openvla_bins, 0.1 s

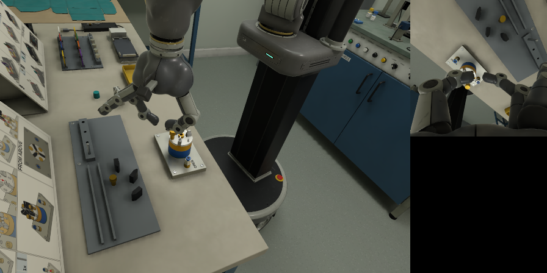R -97 -26 593, -16 73 66, -93 -33 14, 16, tips 0 -21 158, 30 125 157, 0 18 160, -30 124 157. Base. Camera 1357, 16 -73 -66

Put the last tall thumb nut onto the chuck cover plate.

124 132 126 134 104 106 26 128 128 128 128 128 128 128 128 128 128 128 128 128 128 128
